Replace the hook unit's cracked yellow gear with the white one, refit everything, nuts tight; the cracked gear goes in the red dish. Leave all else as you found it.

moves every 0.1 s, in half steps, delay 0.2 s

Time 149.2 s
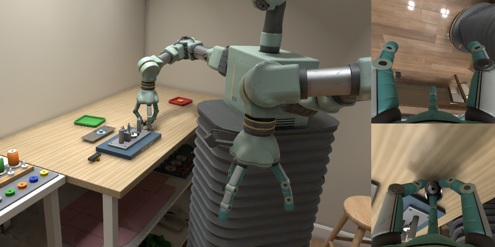C520 R467631594500600498597499475031t500475646i522509645m481511644e507557651 L538596398500600500471500596142t500582647i571459647m429459647e606524384

Ri506506501m491505502
Rm493504502
Rt500498500i502503501
hold
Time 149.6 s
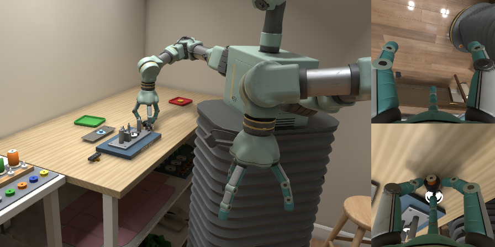C520 R467631594500600498597499475046t500468646i527514645m474515645e507557650 L538595398500600500471500596142t500582647i571459647m429459647e606524384

R502490500502500500500
R504480499t500498500i502501500m498501500
R504462499i502501500
R504446499502500500500
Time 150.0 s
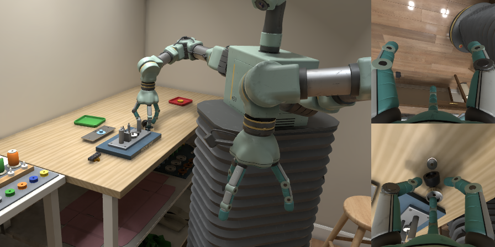C520 R467631594500600499597499475051t500466646i529517646m471517646e507557650 L538595398500600500471500596142t500582647i571459647m429459647e606524384

R501454504
R501478510
R498498512
R499504508
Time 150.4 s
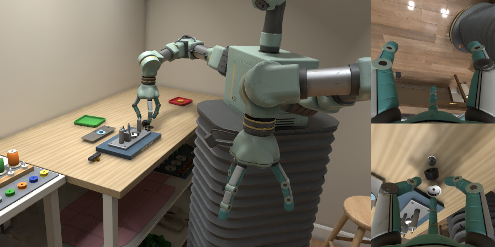C520 R467624593500600500597500475055t500464646i531518646m469518646e507555651 L538595398500600500471500596142t500582647i571459647m429459647e606524384

hold
hold
hold
hold
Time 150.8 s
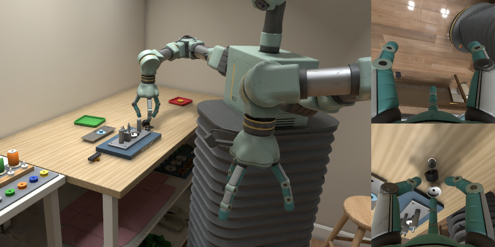C520 R467624595500600500597500475055t500464646i531518646m469518646e508556651 L538595398500600500471500596142t500582647i571459647m429459647e606524384

R506492487500490500500
R512486471500480500500
R517484456500470500500
R519490450500468500500
R516508460500468500500
